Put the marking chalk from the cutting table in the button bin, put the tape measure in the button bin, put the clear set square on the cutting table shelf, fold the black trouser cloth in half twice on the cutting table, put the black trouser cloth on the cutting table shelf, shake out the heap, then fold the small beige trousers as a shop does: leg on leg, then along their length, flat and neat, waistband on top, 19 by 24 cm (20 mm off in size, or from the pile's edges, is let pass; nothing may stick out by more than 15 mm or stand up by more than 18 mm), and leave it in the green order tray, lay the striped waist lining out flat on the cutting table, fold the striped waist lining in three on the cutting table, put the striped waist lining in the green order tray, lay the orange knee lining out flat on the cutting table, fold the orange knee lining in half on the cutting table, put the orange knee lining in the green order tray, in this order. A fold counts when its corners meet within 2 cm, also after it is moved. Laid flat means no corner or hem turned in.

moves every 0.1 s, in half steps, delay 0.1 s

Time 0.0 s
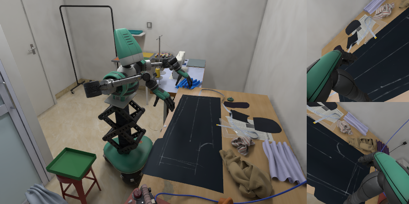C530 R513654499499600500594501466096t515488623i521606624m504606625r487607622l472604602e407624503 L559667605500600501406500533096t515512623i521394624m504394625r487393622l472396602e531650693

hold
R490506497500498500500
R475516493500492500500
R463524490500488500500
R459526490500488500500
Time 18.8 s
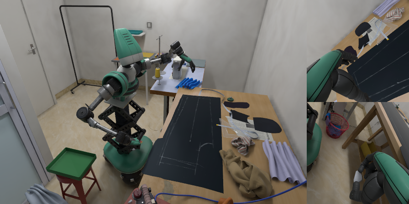C530 R460750504500600500574499568014t517526606i517565607m506544567r490541560l479540554e376687528 L565641623500600500406500533096t515512623i521394624m504394625r487393622l472396602e528641700

hold
hold
R498500500
R498506500e502510502 L500508500e504510498
R500518500500500502500e505526506 L502518500e509530491
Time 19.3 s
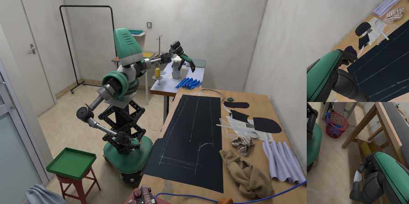C530 R460750504500600500574500568014t517526606i517565607m506544567r490541560l479540554e376687528 L565640623500600500406500533096t515512623i521394624m504394625r487393622l472396602e528641700

R500530500e507542509 L504532500e517548486
R502538500e507552511 L504540498500500502500e520560484
R500546500e507558513 L504550500e522570484
R500554500e509558513 L502556500e521574488
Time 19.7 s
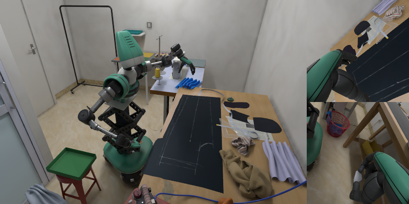C530 R460755504499600500574500568014t517526606i517565607m506544567r490541560l479540554e377695530 L566646623500600500406500533096t515512623i521394624m504394625r487393622l472396602e531650698

R500552500500500500500e509552511 L500554500e519568490
R498542500500500502500e507546507 L500544500e519556490
R498538500e505546508 L500538500e519552488
R500542500e505546508 L500540500e519552490
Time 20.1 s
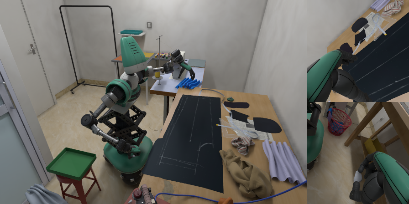C530 R460768504499600501574501568014t517526606i517565607m506544567r490541560l479540554e378706532 L566659623499600501406499533096t515512623i521394624m504394625r487393622l472396602e535665695

R502542500e505546508 L502544500e518548496
R500544500e505548510 L502544502e516542500
R498540500e505548510 L500540502500500502500e516538500
R500540500e505548510 L498538500e516536502
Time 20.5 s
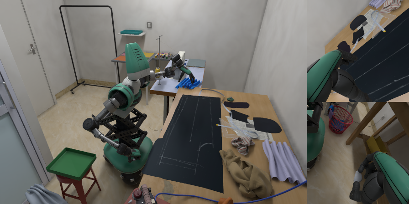C530 R459777504498600501574501567014t517526606i517565607m506544567r490541560l479540554e380716534 L567668623499600501406499533096t515512623i521394624m504394625r487393622l472396602e539675695

R500544500e507550509 L498544498e515536504
R500544500e507550509 L500544500e515536504
R500542500e507550509 L500542500e515536504
R500542500e507550511 L498540500e514538503
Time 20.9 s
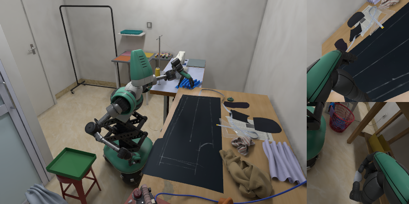C530 R459785504498600501574501567014t517526606i517565607m506544567r490541560l479540554e381727536 L567677623499600501406498533096t515512623i521394624m504394625r487393622l472396602e542683696

R500538500e507546509 L498536500e512534503
R500538500e507546509 L498534502e511530505
R500540500e509550511 L498538502e513534505
R502534500e509550513 L498532500500500498500e512532501
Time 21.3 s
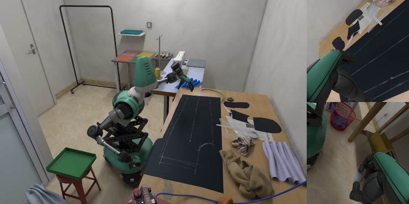C530 R459795504499600501574501567014t517526606i517565607m506544567r490541560l479540554e383737538 L566686623499600501406499533096t515512623i521394624m504394625r487393622l472396602e545691697

R502524500500500498500e507544513 L496520502e512524499
R500512500e505534512 L492508503500500498500e508516497
L494500503
hold
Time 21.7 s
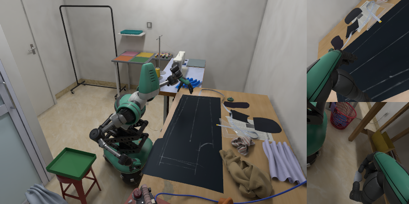C530 R460800504499600501574500567014t517526606i517565607m506544567r490541560l479540554e384747541 L566691623500600501406500533096t515512623i521394624m504394625r487393622l472396602e547697696

hold
R500502500500500500500
hold
Re496496498
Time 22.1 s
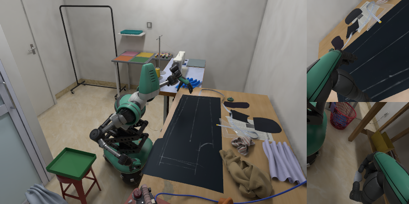C530 R460800504500600501574500567014t517526606i517565607m506544567r490541560l479540554e385747541 L565690623500600501406500533096t515512623i521394624m504394625r487393622l472396602e547696696

Re486468485 L500500500
Re481442472
Re481430468
R498502502e486434467
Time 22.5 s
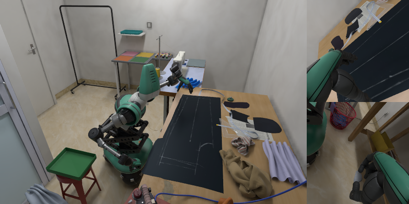C530 R460800503500600500574500567014t517526606i517565607m506544567r490541560l479540554e382741538 L565690623500600500406500533096t515512623i521394624m504394625r487393622l472396602e547696696

Re492430467
Re498432466
R500502500e503436468
R506506499500504498500e506468479
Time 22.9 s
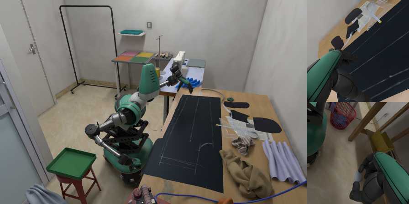C530 R460800504500600500574500567014t517526606i517565607m506544567r490541560l479540554e381726530 L565690623500600501406500533096t515512623i521394624m504394625r487393622l472396602e547697696

R514514495500510496500e506510495
R523526492501518494500e504534504
R533538488503524494500
R539542486505528491500
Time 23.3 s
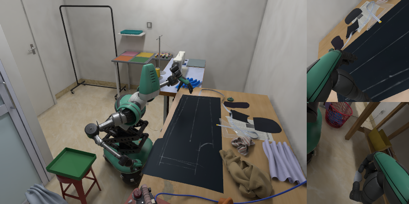C530 R462802503501600500577499564014t517526606i517565607m506544567r490541560l479540554e381725528 L565690623500600501406500533096t515512623i521394624m504394625r487393622l472396602e547697696

R541544486505530491500
R541544486503530492500
R541544486503530492500t500502499i501497499
R539540488503530492500
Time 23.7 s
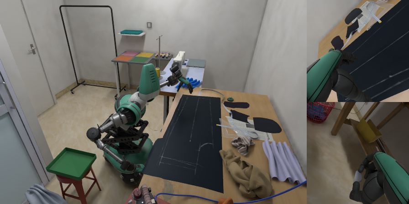C530 R472813500508600503590492544014t517526606i517565607m506544567r490541560l479540554e385732526 L565690623500600501406500533096t515512623i521394624m504394625r487393622l472396602e547697696

R539536490501530492500t500503499i501496499m500501499r500501499l500500499
R542526494501530492500m500501498r500501498e510516495
R542514498499530492500l500501498
R542508500497530492500
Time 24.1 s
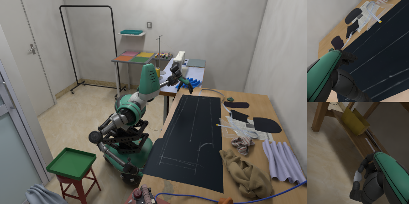C530 R481821497514599503596486523013t517527606i518566608m506544566r490542559l479540554e387738525 L565690623500600501406500533096t515512623i521394624m504394625r487393622l472396602e547697696

R542506502497530492500m500500499r500500499
R543504504499530492500
R543504504499530490500e514502482
R543504504499530490500e505544524
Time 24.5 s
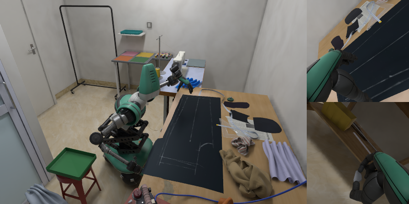C530 R490822497519598498598481501013t517527607i518566608m506545565r490542558l478541552e390737521 L565690623500600501406500533096t515512623i521394624m504394625r487393622l472396602e547697696

R542504502499530490500e502590572
R542504500497532492500t499500499i500497498m500500501r500500501l500499501e510610599
R542504502497532492500m500499502e527610608
R542506502497530494500m500499503r500499502l501499502e541600606
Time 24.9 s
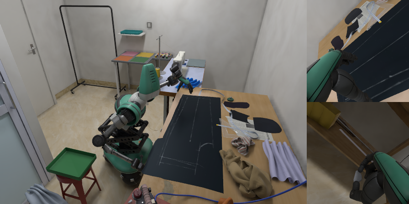C530 R499824497524597492595475480013t517527606i518566608m506545565r490542558l478541552e392752532 L565690623500600501406500533096t515512623i521394624m504394625r487393622l472396602e547696696

R540508500499530494500
R540506502499530492500
R540508502497530492500e565558586
R536506502497528494500e559540566
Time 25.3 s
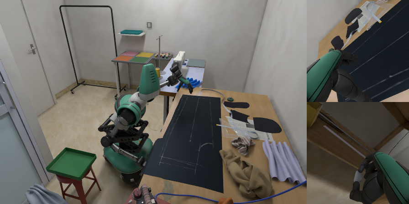C530 R509825497527595486586470460013t517526606i517565607m506544568r490541560l479540554e402771553 L565690623500600501406500533096t515512623i521394624m504394625r487393622l472396602e547697696

R528504501498522496500e547526547
R518502500498512498500e529516529
Re513508513
R500500500
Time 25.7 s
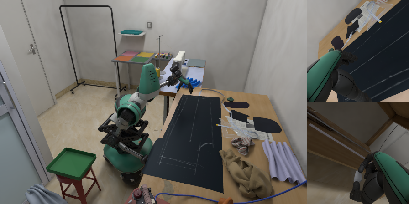C530 R516826497528594481578466447014t517526606i517565607m506544568r490541560l479540554e413777564 L565691623500600501406500533096t515512623i521394624m504394625r487393622l472396602e547697696

hold
hold
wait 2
B500500501
B500500503
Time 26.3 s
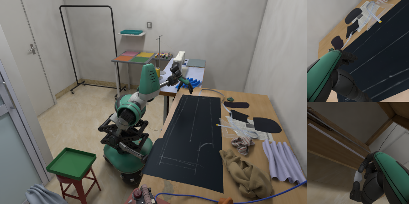C530 R516826497527594480578466447014t517526606i517565607m506544568r490541560l479540554e413778565 L565690623500600501406500533096t515512623i521394624m504394625r487393622l472396602e547697696

B501500505
B501501507
B501501510
B501501511
